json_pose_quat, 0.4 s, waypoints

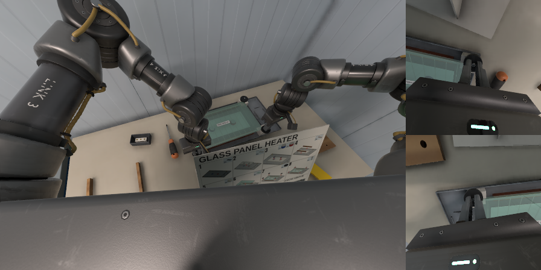R 451 -338 904, 0 0 -100, -39 92 0, 7. L 346 8 903, 0 -1 -100, -31 95 -1, 12. Base. Camera 116 -4 1454, 49 -3 -87, -6 -100 0
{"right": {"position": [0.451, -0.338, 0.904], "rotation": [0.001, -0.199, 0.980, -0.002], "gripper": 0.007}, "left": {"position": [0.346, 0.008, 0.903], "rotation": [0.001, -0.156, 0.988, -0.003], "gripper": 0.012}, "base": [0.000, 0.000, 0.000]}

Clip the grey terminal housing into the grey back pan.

{"right": {"position": [0.451, -0.339, 0.903], "gripper": 0.019}, "left": {"rotation": [0.001, -0.153, 0.988, -0.003], "gripper": 0.020}}
